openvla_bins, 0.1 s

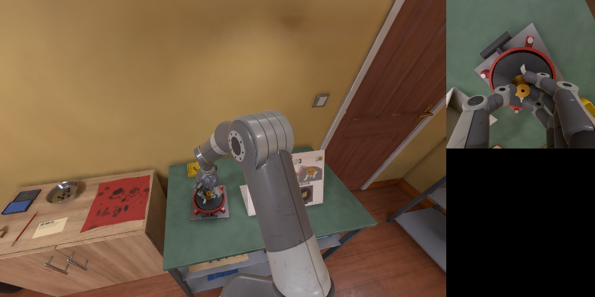R -71 229 884, 0 75 66, -83 -37 42, 22, tips 0 -19 174, 30 14 175, 0 26 178, -30 15 175. Base. Camera 852, 0 -75 -66

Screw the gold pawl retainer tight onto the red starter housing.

128 128 128 128 161 158 13 128 128 128 128 128 128 128 128 128 128 128 128 128 128 128
